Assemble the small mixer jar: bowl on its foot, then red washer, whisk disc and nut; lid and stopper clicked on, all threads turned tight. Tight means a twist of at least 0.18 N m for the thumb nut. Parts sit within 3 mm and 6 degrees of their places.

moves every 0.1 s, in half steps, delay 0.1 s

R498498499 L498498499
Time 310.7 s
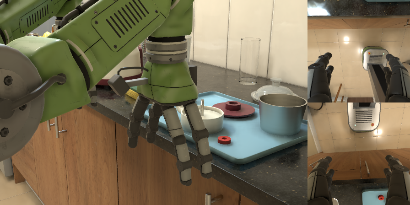C518 R507565387500600500446500584126t518426647i518574647m482574647r482426647e464523327 L454565470500600500554500416126t518574647i518426647m482426647r482574647e411524410

hold
Re500498500 Le501512503
R499500497
L499500497
hold
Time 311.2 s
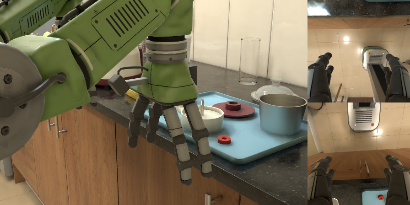C518 R507565387500600500446500584126t518426647i518574647m482574647r482426647e464523326 L454564470500600500554500416126t518574647i518426647m482426647r482574647e411525410

hold
hold
B502501501
B509504506
B521509513
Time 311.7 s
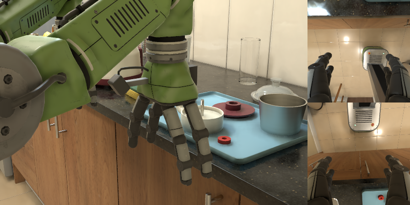C518 R508564388500600500445500584126t518426647i518574647m482574647r482426647e465523328 L454564470500600500555500416126t518574647i518426647m482426647r482574647e412525411

B533514520
B543519526
B549522530
B551523531
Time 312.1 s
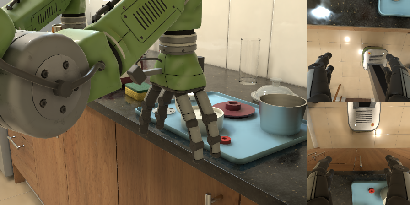C518 R515564410500600500439499579126t518426647i518574647m482574647r482426647e477523347 L455564489500600500561500421126t518574647i518426647m482426647r482574647e417525427

B549522530
B545520528
B538517524
B528512518
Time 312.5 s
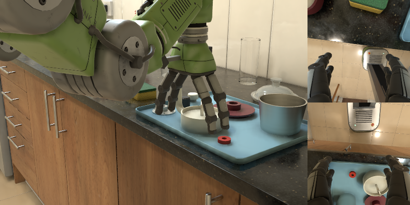C518 R521565437500600500433500574126t518426647i518574647m482574647r482426647e488523370 L455565510500600500567500426126t518574647i518426647m482426647r482574647e422525444

B515507510
hold
hold
hold
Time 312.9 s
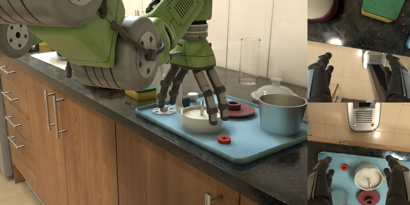C518 R522564442500600500432500573126t518426647i518574647m482574647r482426647e490523374 L454565514500600500568500427126t518574647i518426647m482426647r482574647e423525447

hold
hold
hold
hold
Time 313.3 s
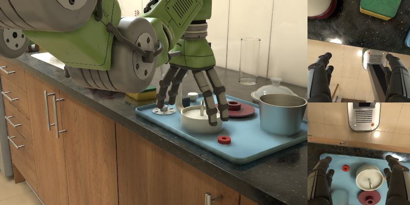C518 R522565442500600500432500573126t518426647i518574647m482574647r482426647e490523375 L455565514500600500568500427126t518574647i518426647m482426647r482574647e423525448

hold
hold
hold
R527486505499508502500t500502500i500498500m500498500r500502500
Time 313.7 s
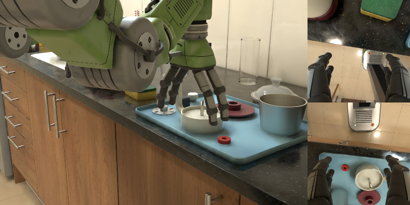C518 R522564442500600500432500573126t518426647i518574647m482574647r482426647e490523375 L454565514500600500568500427126t518574647i518426647m482426647r482574647e423525448

R560474519498520504500t500505500i500495500m500495500r500505500
R591464530495538504500e550470567
R611460534494552506500t500504500i500496500m500496500r500504500e568460577 Le500502500
R621466537495560509500t500505501i500492502m500492502r500508502
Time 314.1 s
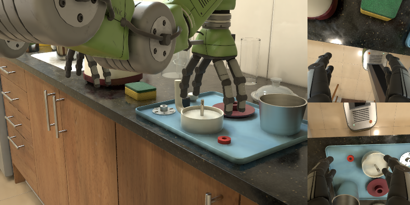C518 R539558447495600497452500588121t518431647i518568647m482568647r482432647e500516388 L454565514500600500568500427126t518574647i518426647m482426647r482574647e423525448

R624476534497564510500t500523504i500465504m500465504r500535504
R624490534500564509500t500502501i500496501m500496501r500504501
R623500534501558507500t500516502i500474501m500474501r500526501
R605508529500544504500t500488497i500519496m500519496r500481496
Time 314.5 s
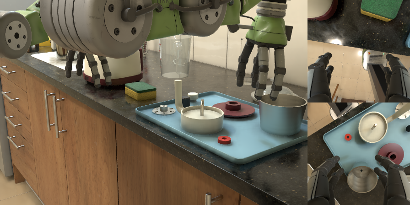C518 R565555455486599499495500600093t518442650i518551650m482551650r482449650e520506402 L455565514500600500568500427126t518574647i518426647m482426647r482574647e423526448

R579508522501528503500
R542506511503514499500
R512502504
hold
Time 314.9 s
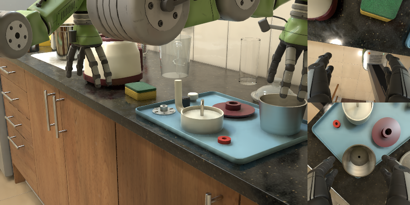C518 R576557458484599501508500600117t518434647i518566647m482566647r482434647e529503406 L455565514500600500568500427126t518574647i518426647m482426647r482574647e423526448

hold
hold
hold
R496530500
